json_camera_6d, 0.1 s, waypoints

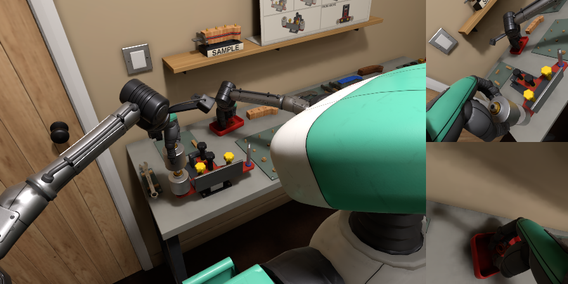R 38 -68 1063, 4 78 62, 5 -62 78, 8, tips 9 37 121, 26 51 122, 1 70 128, -10 42 56, -22 42 51. L -96 19 646, 6 78 62, 9 62 -78, 45, tips 15 -15 125, 25 -75 126, 6 -75 125, -10 -43 56, -22 -42 51. Base. Camera 627, -5 -79 -62
{"right": {"position": [0.038, -0.068, 1.063], "rotation": [-0.998, 0.004, 0.064, 0.048, -0.622, 0.781], "gripper": 0.008, "thumb": [0.009, 0.037, 0.121], "index": [0.026, 0.051, 0.122], "middle": [0.001, 0.070, 0.128], "ring": [-0.010, 0.042, 0.056], "little": [-0.022, 0.042, 0.051]}, "left": {"position": [-0.096, 0.019, 0.646], "rotation": [0.995, -0.098, 0.035, 0.089, 0.615, -0.783], "gripper": 0.045, "thumb": [0.015, -0.015, 0.125], "index": [0.025, -0.075, 0.126], "middle": [0.006, -0.075, 0.125], "ring": [-0.010, -0.043, 0.056], "little": [-0.022, -0.042, 0.051]}, "base": [0.000, 0.000, 0.000]}

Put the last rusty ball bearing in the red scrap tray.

{"right": {"position": [0.038, -0.066, 1.063], "rotation": [-0.998, 0.003, 0.063, 0.047, -0.623, 0.781], "gripper": 0.013, "thumb": [0.015, 0.030, 0.123], "index": [0.025, 0.063, 0.126], "middle": [0.001, 0.063, 0.126], "ring": [-0.011, 0.043, 0.056], "little": [-0.021, 0.041, 0.051]}, "left": {"position": [-0.096, 0.019, 0.645], "rotation": [0.994, -0.099, 0.035, 0.089, 0.618, -0.781], "gripper": 0.030, "thumb": [0.019, -0.058, 0.110], "index": [0.022, -0.052, 0.119], "middle": [0.005, -0.054, 0.118], "ring": [-0.010, -0.043, 0.055], "little": [-0.021, -0.041, 0.052]}, "base": [-0.001, 0.000, 0.000]}
